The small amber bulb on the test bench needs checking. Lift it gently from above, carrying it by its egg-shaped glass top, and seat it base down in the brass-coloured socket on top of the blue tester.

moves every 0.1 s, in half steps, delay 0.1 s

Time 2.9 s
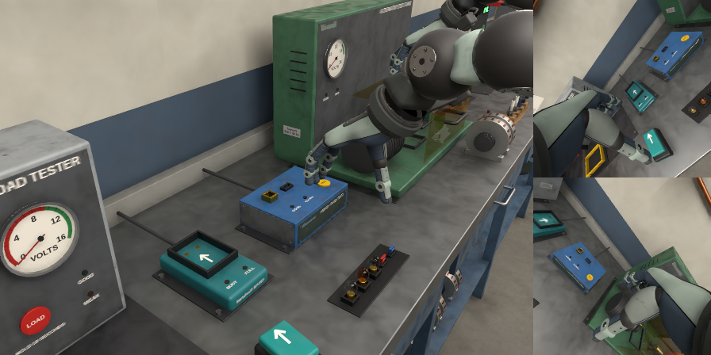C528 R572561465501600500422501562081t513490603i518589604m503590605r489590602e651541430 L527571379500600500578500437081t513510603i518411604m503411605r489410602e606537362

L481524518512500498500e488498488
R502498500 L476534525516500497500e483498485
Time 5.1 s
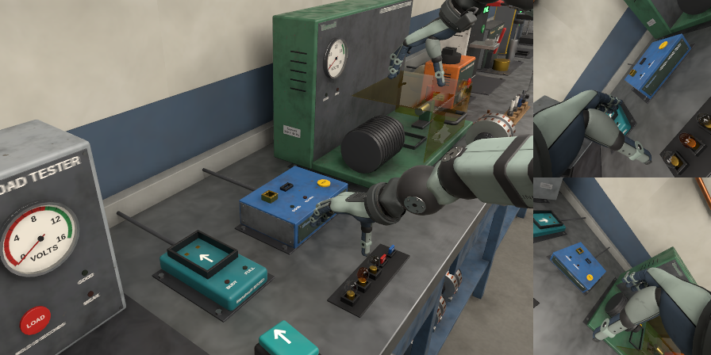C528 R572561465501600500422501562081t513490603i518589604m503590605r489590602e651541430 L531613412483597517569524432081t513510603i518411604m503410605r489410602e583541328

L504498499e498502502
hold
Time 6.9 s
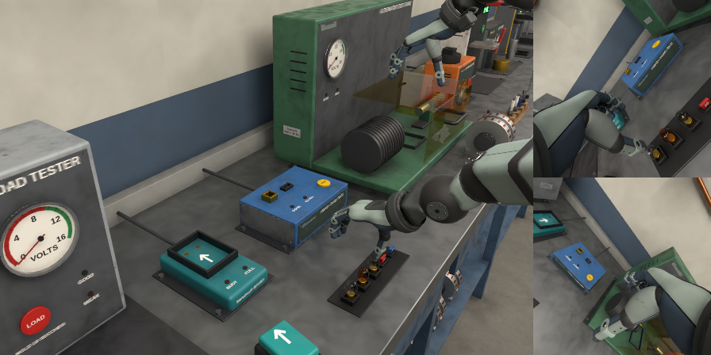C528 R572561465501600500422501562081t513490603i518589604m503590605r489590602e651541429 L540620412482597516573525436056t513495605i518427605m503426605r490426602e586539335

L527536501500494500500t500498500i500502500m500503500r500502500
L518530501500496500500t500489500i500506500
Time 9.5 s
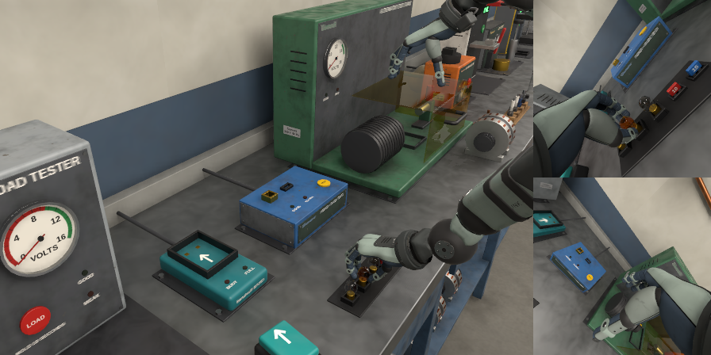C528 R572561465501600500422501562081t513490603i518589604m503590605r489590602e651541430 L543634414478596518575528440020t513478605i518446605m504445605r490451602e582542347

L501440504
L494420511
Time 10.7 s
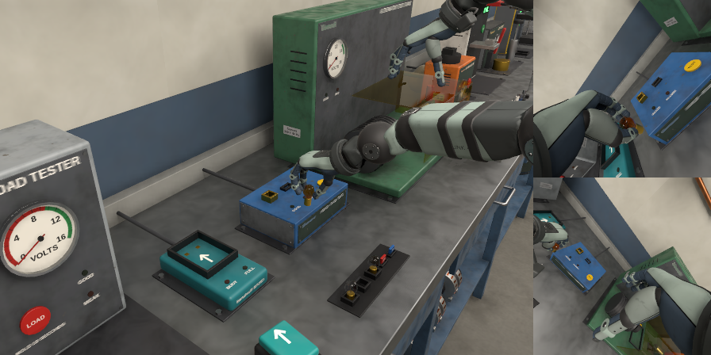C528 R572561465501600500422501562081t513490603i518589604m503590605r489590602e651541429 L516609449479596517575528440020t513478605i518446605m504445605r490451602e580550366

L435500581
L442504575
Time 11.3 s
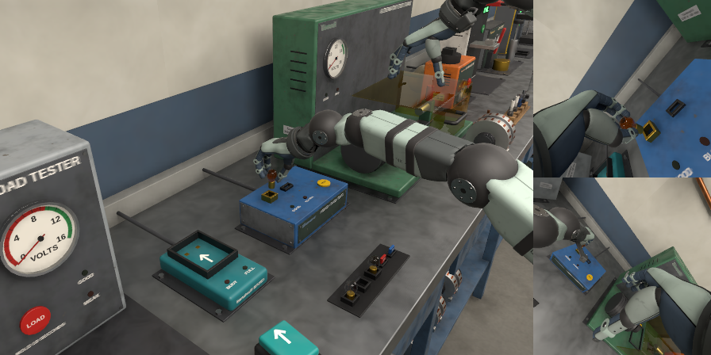C528 R572561465501600500422501562081t513490603i518589604m503590605r489590602e651541429 L500613469479596517575528440020t513478605i518446605m504445605r490451602e574577389

L499514506
L502508498
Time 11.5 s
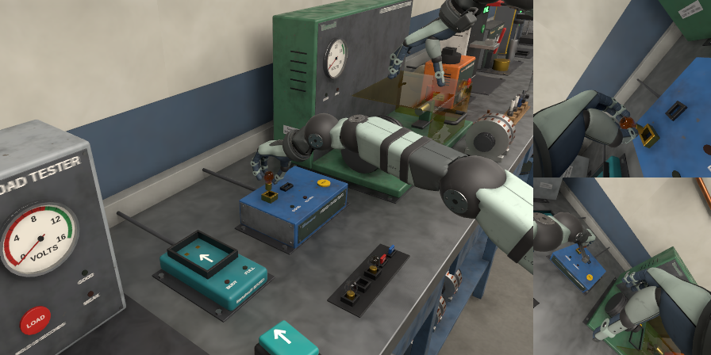C528 R572561465501600500422501562081t513490603i518589604m503590605r489590602e651541429 L499615470478596518575528440020t513478605i518446605m504445605r490451602e574580390

L501504496500498502500
hold
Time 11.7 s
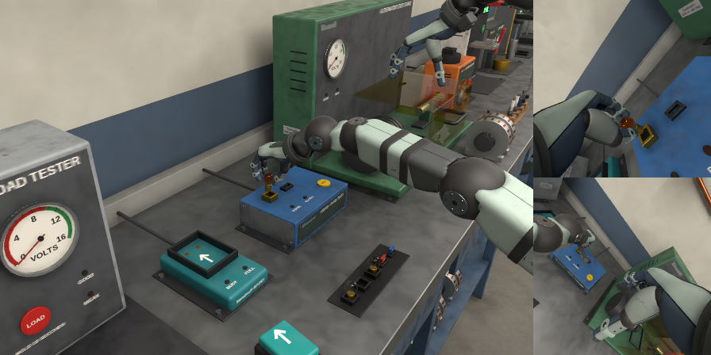C528 R572561465501600500422501562081t513490603i518589604m503590605r489590602e651541429 L499615470478596518575529440020t513478605i518446605m504445605r490451602e574580390

L504500497
hold
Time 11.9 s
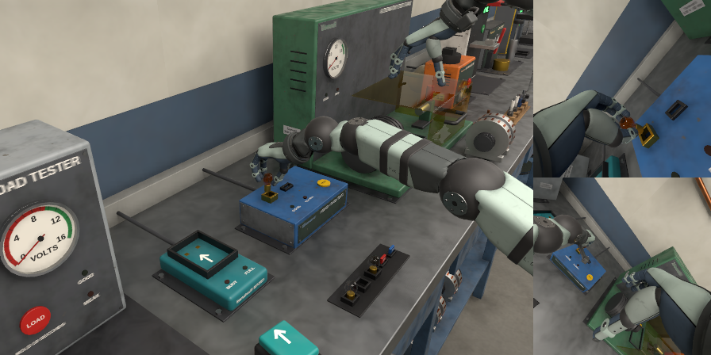C528 R572561465501600500422501562081t513490603i518589604m503590605r489590602e651541429 L499615470477596518575529441020t513478605i518446605m504445605r490451602e574581390

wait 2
Lt501495499m500501500
hold
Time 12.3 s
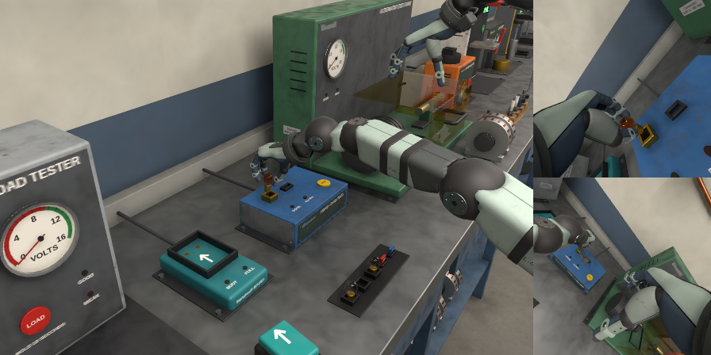C528 R572561465501600500422501562081t513490603i518589604m503590605r489590602e651541429 L499615470477596518575529441020t513478605i518446605m504445605r490451602e574581390

hold
hold
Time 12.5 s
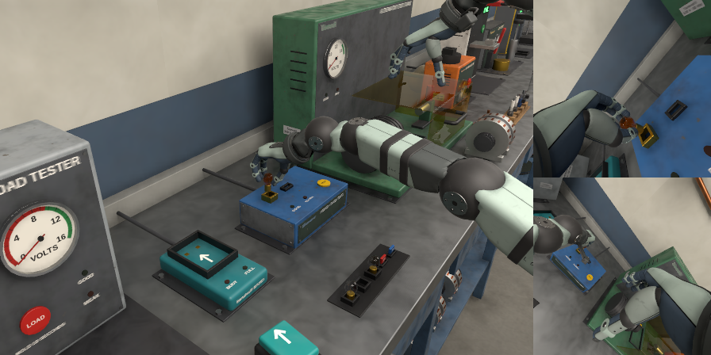C528 R572561465501600500422501562081t513490603i518589604m503590605r489590602e651541429 L499615470477596518575529441019t513477604i518445605m504445605r490451602e574581390

hold
L505498493
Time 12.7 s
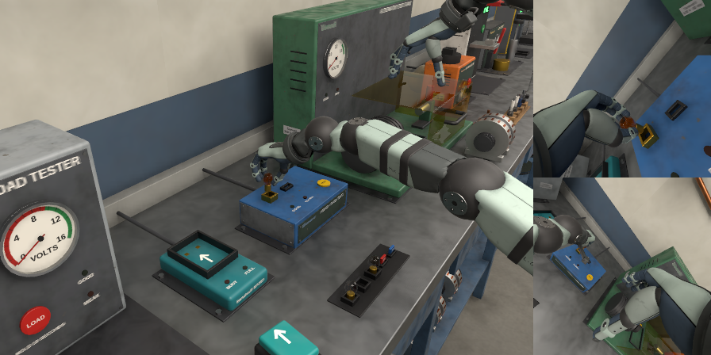C528 R572561465501600500422501562081t513490603i518589604m503590605r489590602e651541429 L499615470477596518575529441019t513477604i518445605m504445605r490451602e574581390

hold
hold
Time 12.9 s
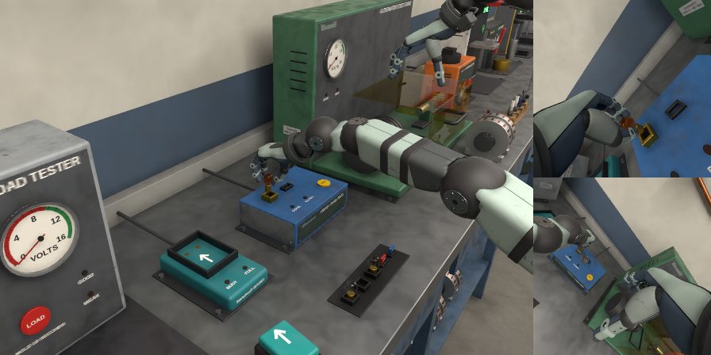C528 R572561465501600500422501562081t513490603i518589604m503590605r489590602e651541429 L499615469478596518575529441019t513477604i518445605m504445605r490451602e574579390

hold
L507500493
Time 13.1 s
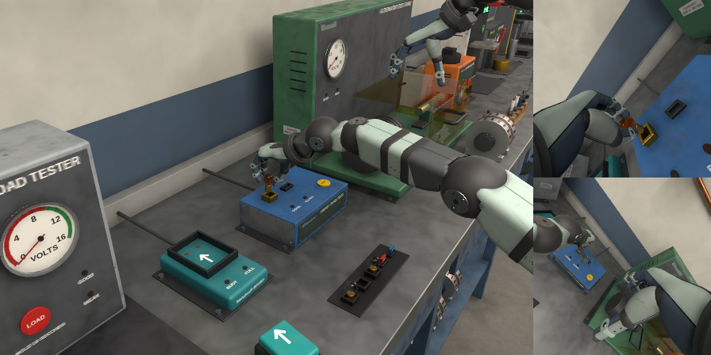C528 R572561465501600500422501562081t513490603i518589604m503590605r489590602e651541429 L499615469477596518575529441019t513477604i518445605m503445605r490451602e574579390

L510500490
L510500490
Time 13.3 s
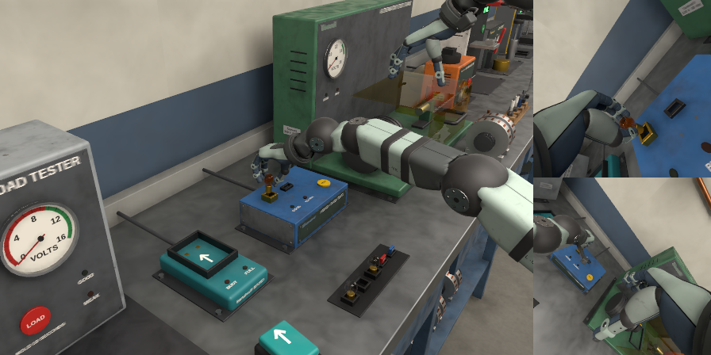C528 R572561465501600500422501562081t513490603i518589604m503590605r489590602e651541429 L500616469477596518575529441019t513477604i518445605m503445605r490451602e574577388

hold
L506500497
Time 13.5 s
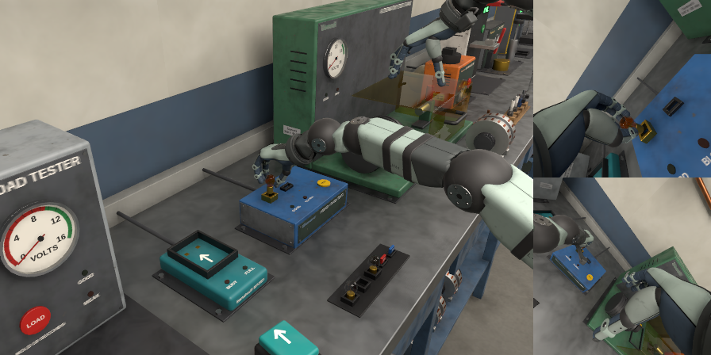C528 R572561465501600500422501562081t513490603i518589604m503590605r489590602e651541429 L500616468477596518575529441019t513477604i518445605m504445605r490451602e574576388

hold
hold
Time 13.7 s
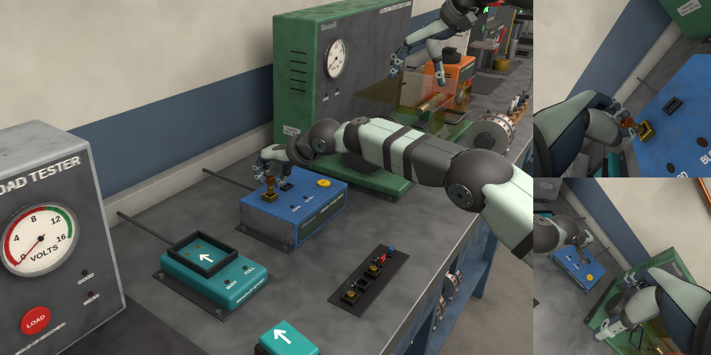C528 R572561465501600500422501562081t513490603i518589604m503590605r489590602e651541429 L500616468477596518575529441019t513477604i518445605m504445605r490451602e574576388

hold
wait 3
L502500500
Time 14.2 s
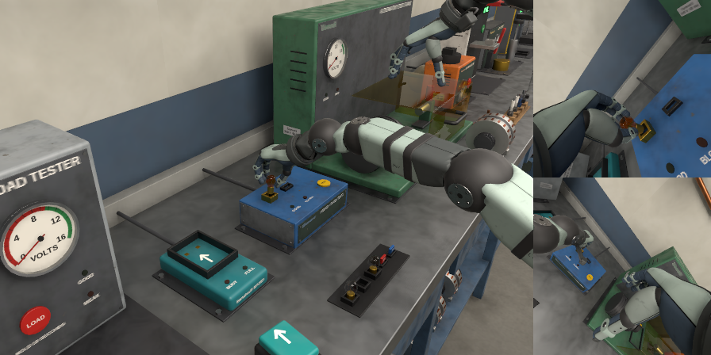C528 R572561465501600500422501562081t513490603i518589604m503590605r489590602e651541429 L500616468477596518575529441019t513477604i518445605m504445605r490451602e574576388

L502502500
L502506500
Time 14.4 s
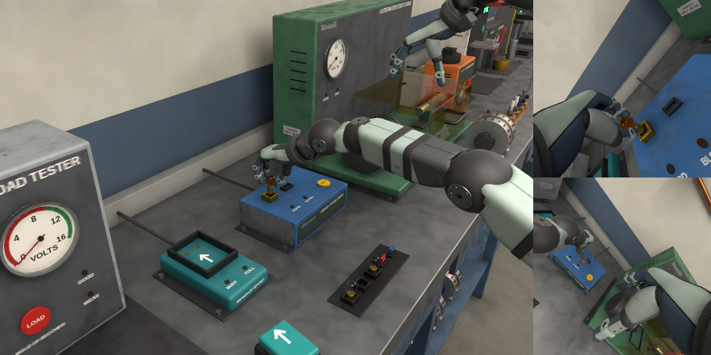C528 R572561465501600500422501562081t513490603i518589604m503590605r489590602e651541429 L500616469477596518575529441019t513477604i518445605m504445605r490451602e574576388

L504508497
L504508497
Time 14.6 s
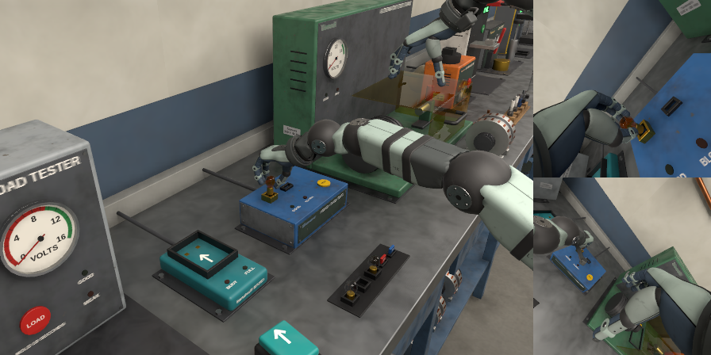C528 R572561465501600500422501562081t513490603i518589604m503590605r489590602e651541429 L500617469477596517575529441019t513477604i518445605m504445605r490451602e574577388

L504504497
hold
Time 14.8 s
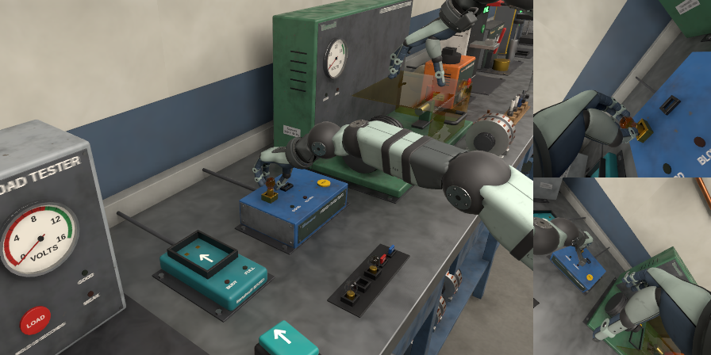C528 R572561465501600500422501562081t513490603i518589604m503590605r489590602e651541429 L500618469477596518575529441019t513477604i518445605m504445605r490451602e574577388

hold
hold
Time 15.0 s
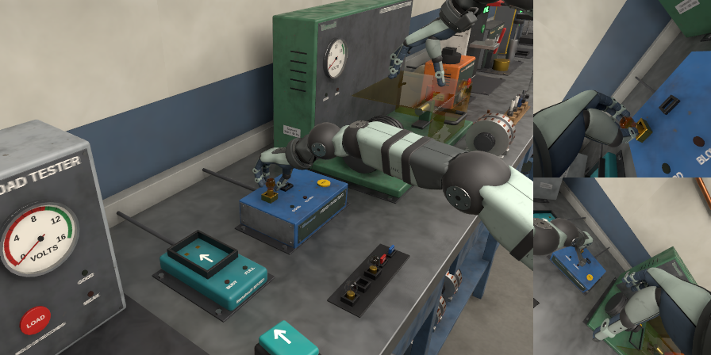C528 R572561465501600500422501562081t513490603i518589604m503590605r489590602e651541429 L500618469477596518575529441019t513477604i518445605m503445605r490451602e574577388

L502506498
L502514498
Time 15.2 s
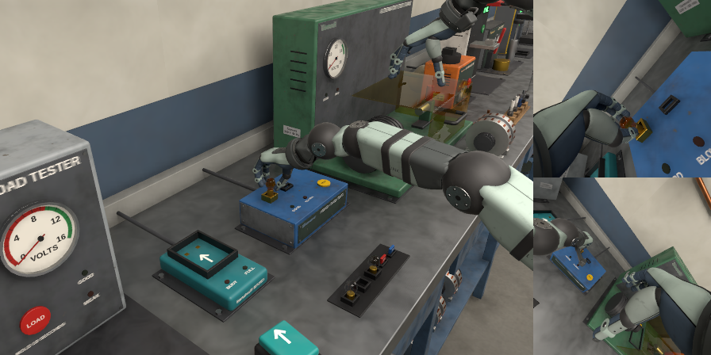C528 R572561465501600500422501562081t513490603i518589604m503590605r489590602e651541429 L500618469477596518575529441019t513477604i518445605m504445605r490451602e574577388

L502514498
L504508497
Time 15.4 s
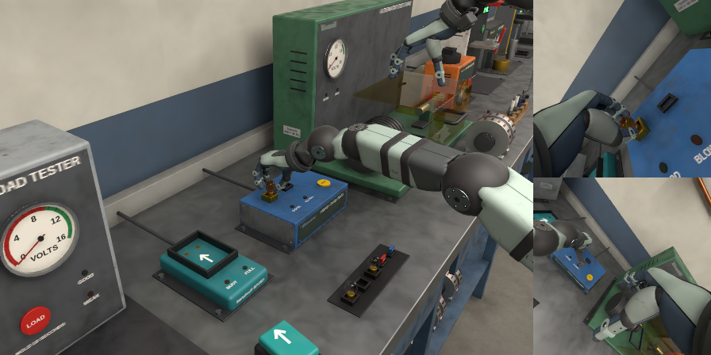C528 R572561465501600500422501562081t513490603i518589604m503590605r489590602e651541429 L500620469477596518575529441019t513477604i518445605m503445605r490451602e574578388

L504504497
hold
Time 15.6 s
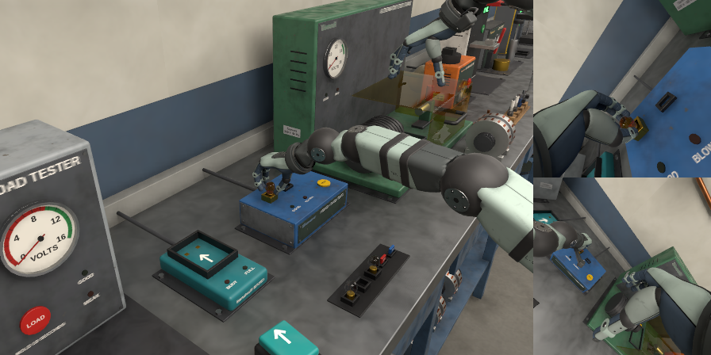C528 R572561465501600500422501562081t513490603i518589604m503590605r489590602e651541429 L500621469477596518575529441019t513477604i518445605m503445605r490451602e574578388

hold
hold
hold
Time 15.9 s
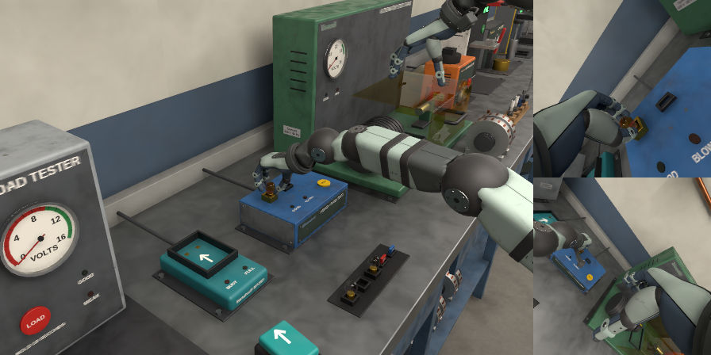C528 R572561465501600500422501562081t513490603i518589604m503590605r489590602e651541429 L500621469477596518575529441019t513477604i518445605m503445605r490451602e574578388

L504500497t500497500
L504498497t500499500i500501500
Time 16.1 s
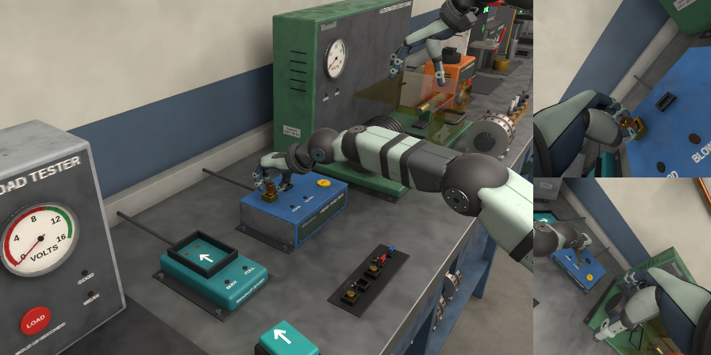C528 R572561465501600500422501562081t513490603i518589604m503590605r489590602e651541429 L500621469477596518575529441019t513477605i518445605m503445605r490451602e574578388

Lt500501500i500499500m500499500
Lr500499500
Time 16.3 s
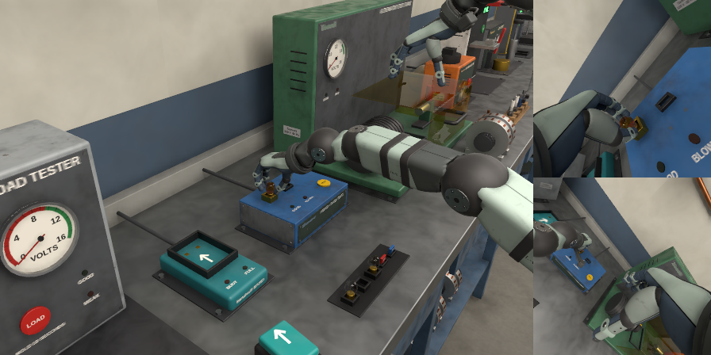C528 R572561465501600500422501562081t513490603i518589604m503590605r489590602e651541429 L500621469477596518575529441020t513478605i518444605m503445605r490451602e574578388

L504492497t500501500i500499500m500499500r500498500
L507482495t500501500i500499500m500499500r500498500
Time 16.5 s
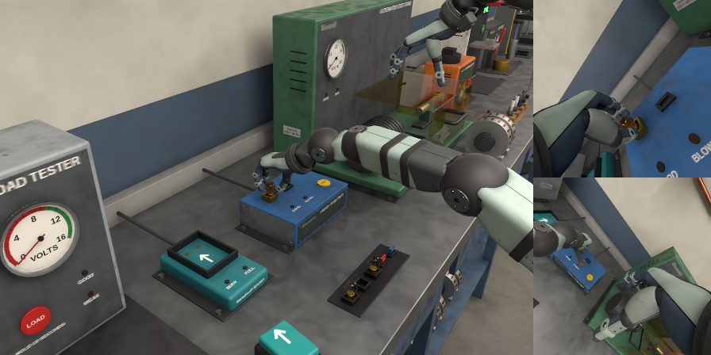C528 R572561465501600500422501562081t513490603i518589604m503590605r489590602e651541429 L500620469478596517575528441022t513478605i518444605m503444605r490450602e574578388

L511464492t500503500i500497500m500497500r500496500
L514448487t500507500i500493500m500493500r500491500
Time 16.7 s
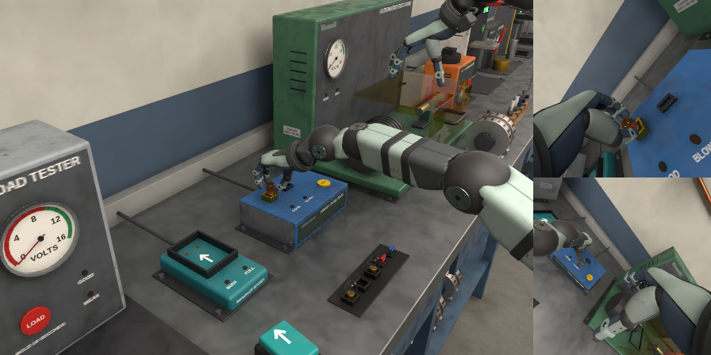C528 R572561465501600500422501562081t513490603i518589604m503590605r489590602e651541429 L501617468478596518575529441024t513479605i518443605m503443605r490448602e574575388

L521428480t500508500i500492500m500491500r500488500
L528416477r500488500
